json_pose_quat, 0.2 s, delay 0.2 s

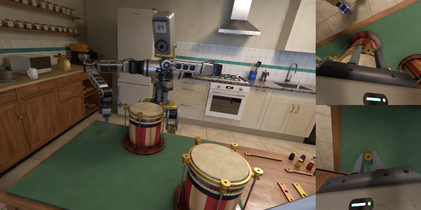R 359 -342 57, 0 0 -100, 95 30 0, 23. L 384 -12 250, 0 0 -100, 74 67 0, 38. Base. Camera 1295 -74 572, -93 4 -36, 1 100 8
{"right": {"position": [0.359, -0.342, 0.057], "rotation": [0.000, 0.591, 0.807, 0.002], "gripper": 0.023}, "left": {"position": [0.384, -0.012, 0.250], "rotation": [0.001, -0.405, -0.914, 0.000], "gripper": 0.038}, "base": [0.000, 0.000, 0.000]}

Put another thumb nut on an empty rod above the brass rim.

{"right": {"position": [0.418, -0.329, 0.133], "rotation": [0.000, 0.580, 0.815, -0.007], "gripper": 0.001}, "left": {"position": [0.384, -0.009, 0.268], "rotation": [0.001, -0.289, -0.957, 0.000]}}
